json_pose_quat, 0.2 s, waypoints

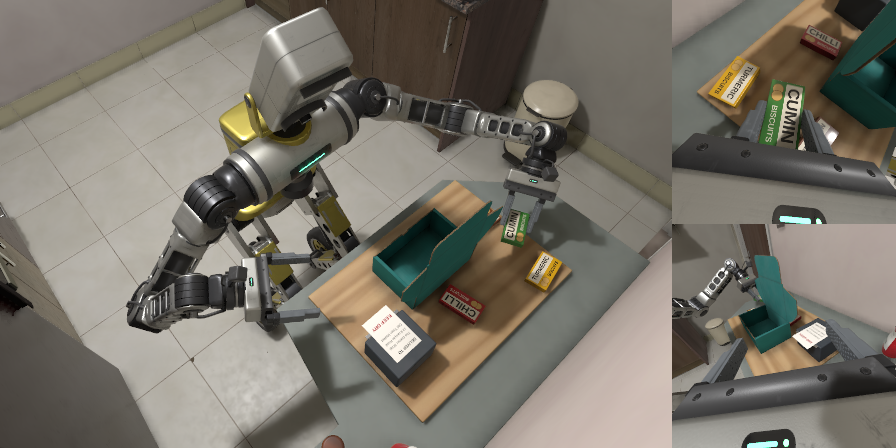R 326 -198 215, 53 82 -21, 85 -52 9, 110. L 492 294 82, 31 -64 -71, -90 -43 0, 49. Base. Camera 657 -406 1025, -41 35 -84, 68 73 -3
{"right": {"position": [0.326, -0.198, 0.215], "rotation": [0.274, -0.667, -0.403, -0.564], "gripper": 0.110}, "left": {"position": [0.492, 0.294, 0.082], "rotation": [0.203, 0.781, -0.494, 0.324], "gripper": 0.049}, "base": [0.000, 0.000, 0.000]}

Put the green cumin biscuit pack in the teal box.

{"right": {"position": [0.326, -0.198, 0.216]}, "left": {"position": [0.491, 0.295, 0.087], "gripper": 0.046}}
